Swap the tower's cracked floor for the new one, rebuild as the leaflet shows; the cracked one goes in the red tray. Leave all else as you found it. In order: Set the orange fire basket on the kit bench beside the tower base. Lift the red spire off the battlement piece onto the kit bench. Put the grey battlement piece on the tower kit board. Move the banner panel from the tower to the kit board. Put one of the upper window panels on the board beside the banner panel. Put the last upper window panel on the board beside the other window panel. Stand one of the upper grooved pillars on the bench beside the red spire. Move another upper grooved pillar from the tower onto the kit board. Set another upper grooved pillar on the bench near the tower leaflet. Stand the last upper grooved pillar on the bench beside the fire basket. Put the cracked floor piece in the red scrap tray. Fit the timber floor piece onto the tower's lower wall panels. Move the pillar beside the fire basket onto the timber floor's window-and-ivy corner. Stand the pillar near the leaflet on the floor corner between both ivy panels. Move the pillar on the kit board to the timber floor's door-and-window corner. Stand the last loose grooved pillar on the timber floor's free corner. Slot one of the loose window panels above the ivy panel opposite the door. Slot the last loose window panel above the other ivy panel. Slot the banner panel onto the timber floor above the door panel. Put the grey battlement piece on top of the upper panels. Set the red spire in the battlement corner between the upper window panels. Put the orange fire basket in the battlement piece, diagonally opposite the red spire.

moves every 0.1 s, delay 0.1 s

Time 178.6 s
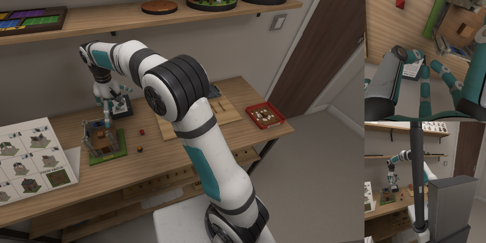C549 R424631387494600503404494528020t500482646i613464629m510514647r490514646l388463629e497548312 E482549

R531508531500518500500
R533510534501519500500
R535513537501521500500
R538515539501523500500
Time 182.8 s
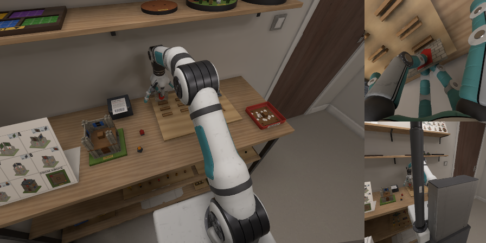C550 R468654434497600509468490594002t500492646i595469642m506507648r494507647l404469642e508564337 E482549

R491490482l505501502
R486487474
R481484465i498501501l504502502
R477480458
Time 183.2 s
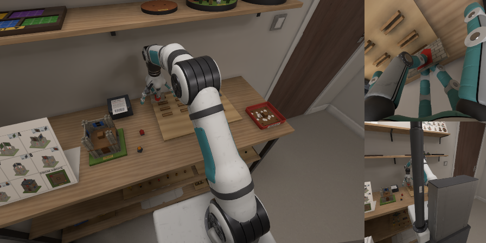C550 R462649423497600509468490594002t500492646i590471645m506507648r494507647l409470644e506556329 E482549

R473478452
R470478448
R469478447
R469478449499499500500
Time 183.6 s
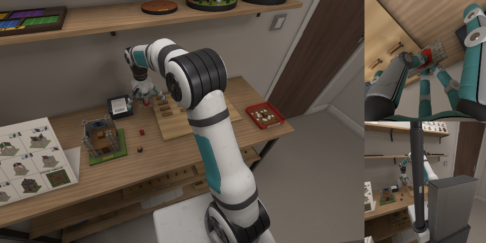C549 R449640402497599510468490594002t500492646i589471645m506507648r494507647l410471645e505546315 E482549

R470479451
R469480453
R468480454
R467481455
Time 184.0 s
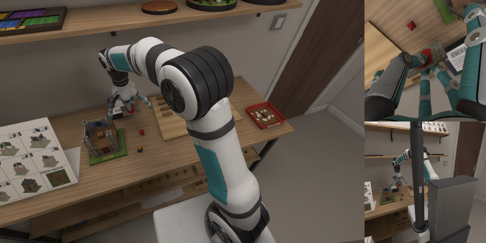C549 R435632382497600510467490594002t500492646i589471645m506507648r494507647l410471645e504541304 E482549

R466482457
R465484459
R464484460
R466485462
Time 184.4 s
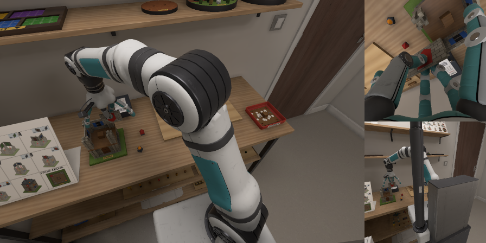C549 R419625364497600510467490594002t500492646i589471645m506507648r494507647l410471645e500540298 E482549

R473489467
R483494473
R492498479
R499500486
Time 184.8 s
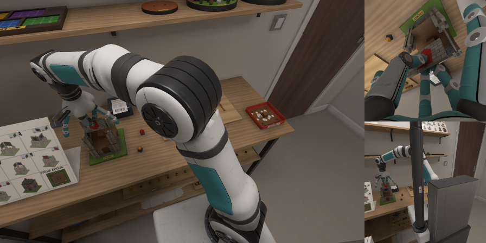C549 R410622352497600509467490594002t500492646i589471645m506507648r494507647l410471645e498540294 E482549

R501499493
hold
hold
hold
R502500500
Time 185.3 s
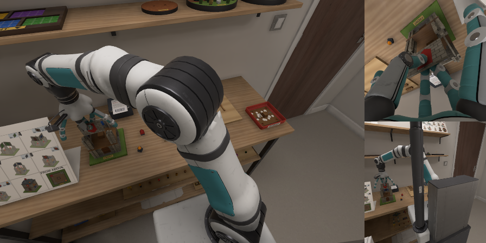C549 R410622350497600509467490594002t500492646i589471645m506507648r494507647l410471645e498540293 E482549

R501503500
R501504500499500499500m491491493l501500500
R500505501
R500505501499501499500
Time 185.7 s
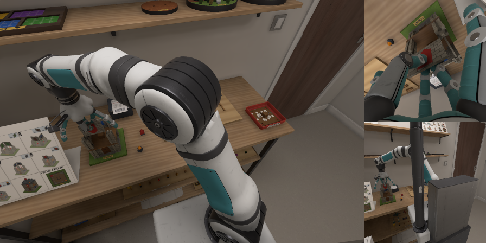C549 R410625351498600508467492594002t500492646i589471645m506507648r494507647l411471645e497540294 E482549

R501505500
R501504500
R501504501499500499500
R501504501
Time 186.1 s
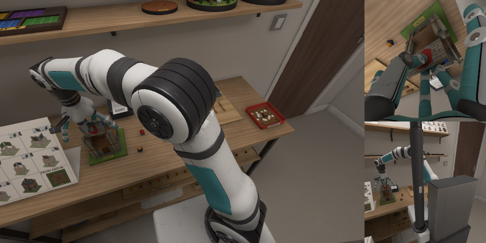C549 R410627351499600507468493594002t500492646i589471645m506507648r494507647l411471645e496541296 E482549

R501504500
R501504499
R501504499
R501503499
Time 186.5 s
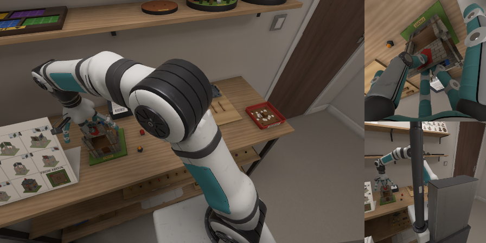C549 R410629351500600507468494594002t500492646i589471645m506507648r494507647l411471645e495542296 E482549

hold
hold
hold
R502507499501501500500
R502516499
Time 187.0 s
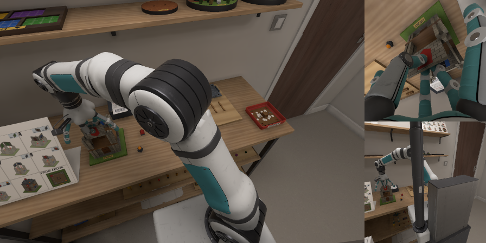C549 R410630351500600507468494594002t500492646i589471645m506507648r494507647l411471645e495542296 E482549

R502522499
R501522500
R501520499501500500500
R501517499
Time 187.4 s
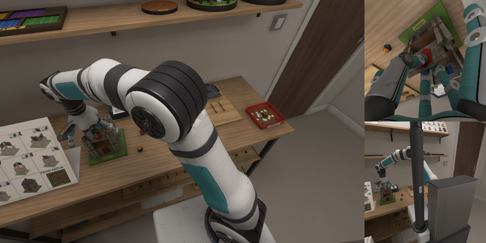C549 R410639351500600507468493595002t500492646i589471645m506507648r494507647l411471645e493544297 E482549

R502511499501500501500
R502506500
hold
Rt500509495r509491492
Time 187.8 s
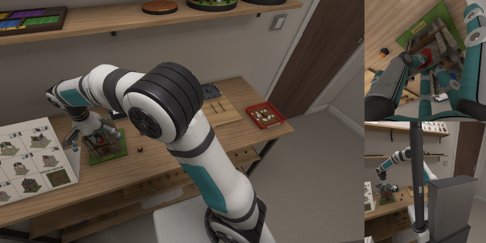C549 R410644351500600508468492595002t500492646i589471645m506507648r494507647l411471645e492544297 E482549

R501500499
hold
Rt500506497m493493495r507493495
R501499500t500502499m498497498r502497498
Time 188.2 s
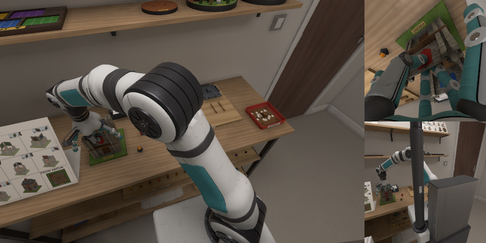C549 R410644351499600508468492595002t500492646i589471645m506507648r494508647l411471645e492544297 E482549

Rt500499500m501500500r499500500
Rm500501500
Rt500499500m500501500r500501500
Rm500501499r500501499
Rt500497499i502499499m502502499r499503499l498499499
Rt500492499i509497495m504505499r497505499l491497495
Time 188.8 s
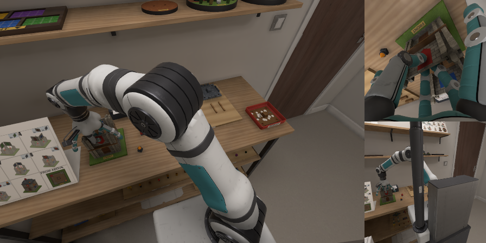C549 R410644351500600508468492595007t500490646i589471645m507509648r493509647l411471645e492544297 E482549

R501497499t500491500i513496492m503505499r497505500l487496493
R501492499t500494501i513496492l483494489
R502487499t500499501i513496491l486495490
R502487499i510496492m500501500l490497493
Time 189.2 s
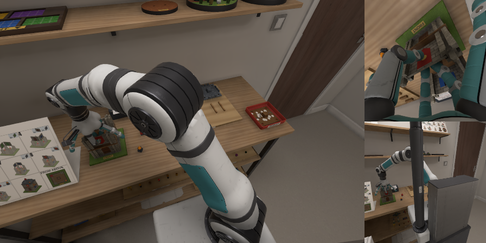C549 R410642351500600509468492595019t500482646i602467638m510514646r490514647l397466637e493543297 E482549

R501489500i508497493l493498495
R501491500i505498495
R502491500
R504490501l499500499
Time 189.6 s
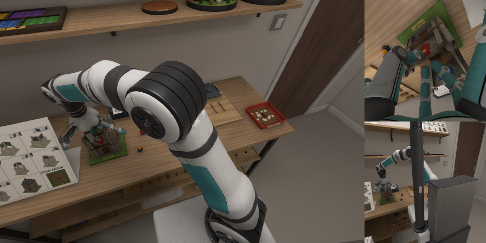C549 R410638351500600508468492595019t500483646i611464630m510514647r490514647l389464631e494543296 E482549

R507488502t500498500i501500499m501501500r499501500l498499498
R513486506t500494500m503504500r497504500
R519485511t500491500m505507500r495507500
R528486517t500490500m506509500r494508500l499500499
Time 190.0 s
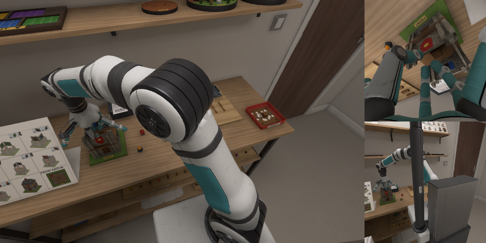C549 R413633354499600509468492595024t500479646i612464629m512516646r488516647l388463630e498541296 E482549

R535488523
R543492529r497504500
R548496534
R552500539l498499498
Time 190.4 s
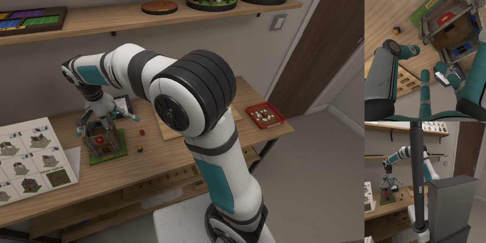C549 R429629365499600508468492595042t500471646i612464629m517524646r483523647l389464631e506537297 E482549

R553504541
R553507542501500500500
R552509542l499500499
R552511542
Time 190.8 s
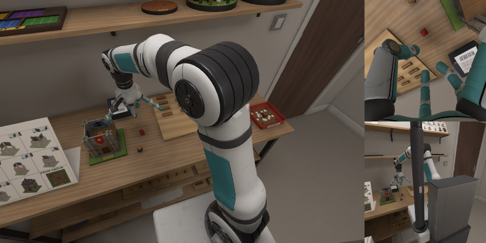C549 R451631382499600508468492594043t500471646i612464629m517524646r483524647l387463629e512537301 E482549

R551512542501500500500
R551513542
R551514543l498499498
R551514543
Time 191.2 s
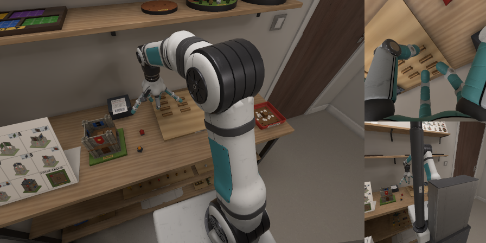C549 R473637401498600509468491594043t500471646i612464629m517524646r483524647l389464631e516540311 E482549

R551514543501500500500
R551514543l499500499
R550514542
R550515542
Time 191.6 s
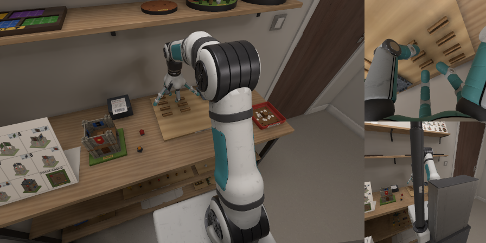C549 R495644420498600509468491594043t500471646i612464629m517524646r483524647l387463629e521547323 E482549

R550515543501500501500
R550515543
R550515542
R549516542
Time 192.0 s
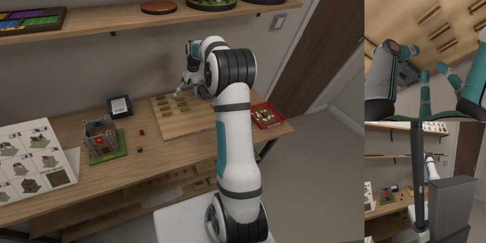C550 R516651438497600509468491594043t500471646i612464629m517524646r483524647l387463629e528559337 E482549

R548516541
R543515537
R536513531
R526512522
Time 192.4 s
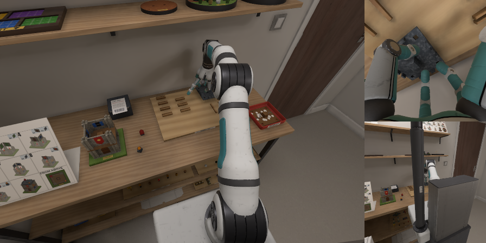C550 R537659456497600509468491594043t500471646i612464629m517524646r483524647l387463629e536578350 E482549

R517510514
R508505506
R502501501501500500500
hold
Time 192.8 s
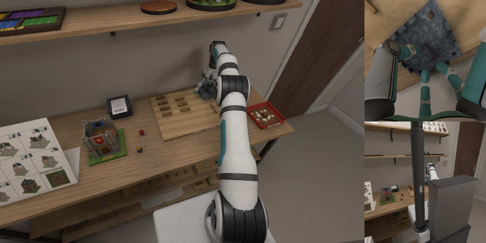C550 R542662460497600509468490594043t500471646i612464629m517524646r483524647l387463629e538585353 E482549

hold
hold
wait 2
R499499499
hold
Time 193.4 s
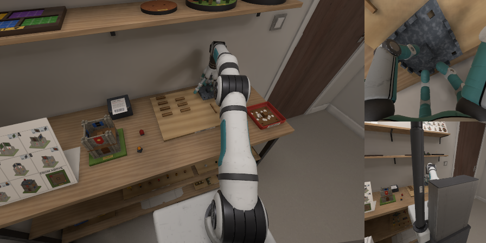C550 R541662461497599510468490594043t500471646i612464629m517524646r483524647l387463629e538585353 E482549

hold
hold
R500506499
R499513499t500501500m499499500r501498500
R499514499t500504500m497496500r503496500
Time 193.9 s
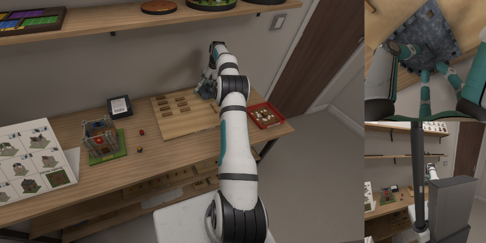C550 R541664461497599510468490594043t500471646i612464629m517524646r483524647l387463629e538586354 E482549

R500509499501500501500r503496500
Rt500504500m497496500r503495500
Rt500504500m497496500r503495500
R500499499t500504500m497496500r503495500
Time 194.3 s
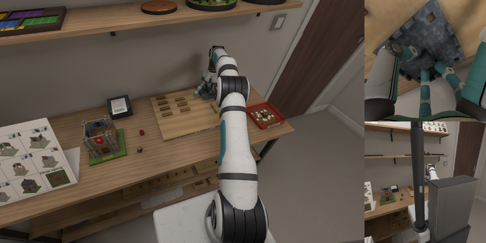C550 R541667461496599510468489594033t500475646i612464629m514520647r486519647l387463629e538586354 E482549

Rt500502500m497496500r504495499
Rt500499500m499498500r501500499
Rt500505498m498497498r503496497l502500501
Rt500510495i498501502m497494496r504493496l505501504
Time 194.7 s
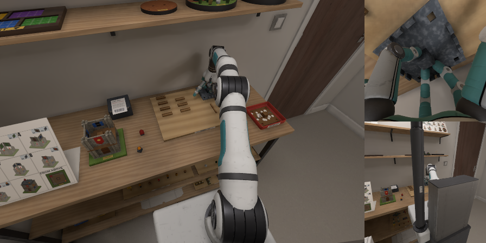C550 R541667461496599510468489594029t500475647i612464629m512518647r488518647l387463629e538586354 E482549

Rt500513494i496501504m495492495r506491495l506502505
R500497499i494502505l506502505
R500493499t500511495i494502505r504491496l506502505
R499491498i494502505l506502505
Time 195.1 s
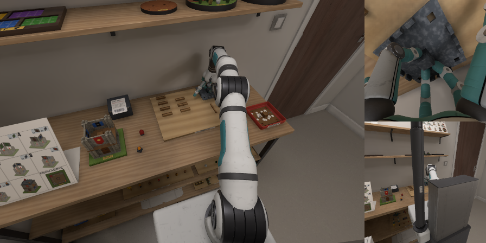C550 R541667461496599510468489594026t500478646i608465633m511517646r489517646l393465634e538586354 E482549

R498491497i494502505m496492496l506502504
R496492496500499500500i494502504l506502504
R493492494500497500500i494502504l506502504
R488491490500496499500i493502504l507502504
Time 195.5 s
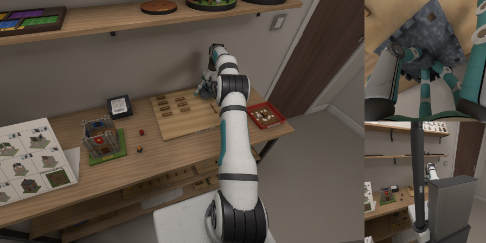C550 R540664460496599510467489594026t500477646i601467638m511517646r489517647l400468639e537582352 E482549

R482490486499495499500i493502504m497492497r503491496l507502504
R475487481499492500500i493502504l507502504
R468485475500489500500i494502503l506502503
R459483469500486499500i495502503m497492496
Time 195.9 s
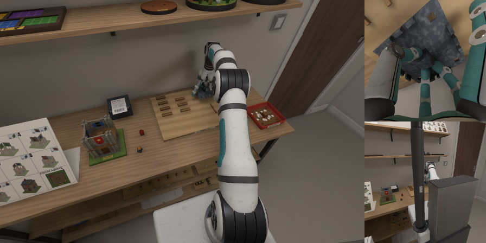C550 R531660453495599509458490590026t500477646i594470643m511517646r488516647l408470644e533571347 E482549

R452481464499484499500
R449480462499482500500
R449480462499481500500
R449481462499481500500
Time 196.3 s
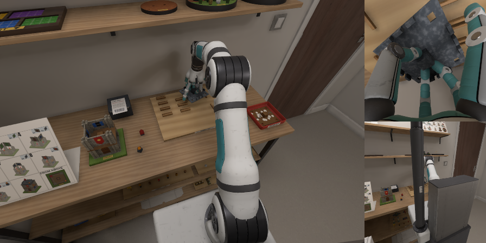C550 R510652439495600508437491577026t500477647i590471645m511516646r488516647l411471645e525557335 E482549

R448481462499482500500
R449480461499482500500
R449480461499482500500
R449481461499482500500m499492496r502491496
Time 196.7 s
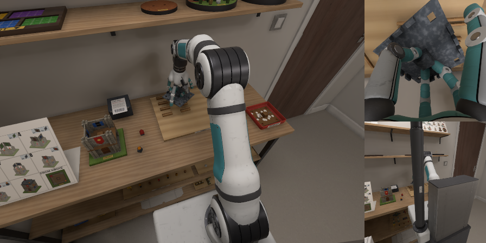C550 R488644422494600505418492557026t500477647i590471645m511516646r488516646l411471645e518549324 E482549

R449482461499482501500
R449482462499482501500
R450482462499482501500
R451483462499482501500
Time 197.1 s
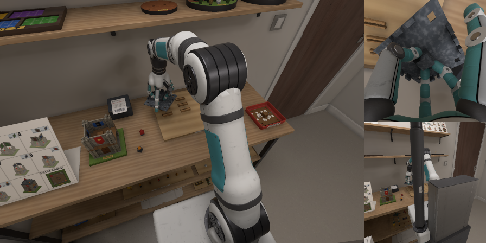C549 R465636406492600503406492533026t500477647i590471645m512516646r488516646l411471645e512544315 E482549

R454484464499483501500
R458486467500485501500
R463488470500486501500
R466489473500487501500
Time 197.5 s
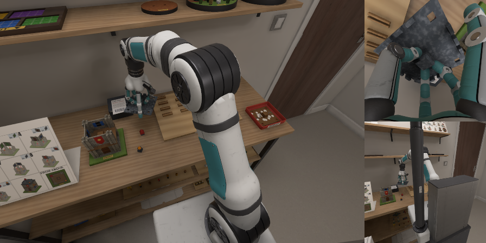C549 R445631391491600500401491509026t500477647i590471645m512516646r488516646l411471645e507542309 E482549

R467490474499488501500
R467492473499488501500
R466493472500487501500
R463494470500487502500
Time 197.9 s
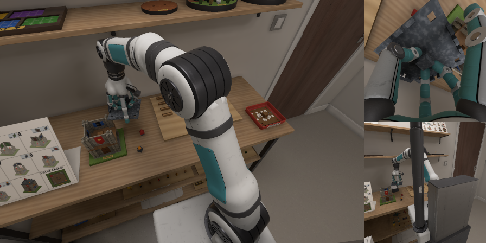C549 R430627380491600498401491490026t500477647i589471645m512516646r488516646l411471645e502543306 E482549

R460495467500486502500
R460499468500487501500
R464504473500490501500t500512494m499492497r501491496
R472507480500494501500
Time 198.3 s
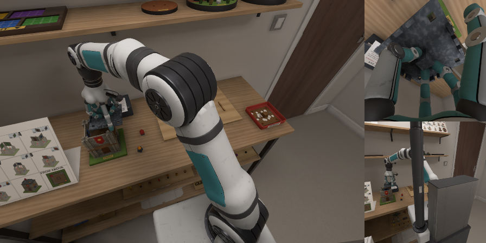C549 R413626367490599497405490471026t500477647i590471645m512516646r488516646l411471645e495545304 E482549

R481508487500497501500
R490506493
R497503497
hold
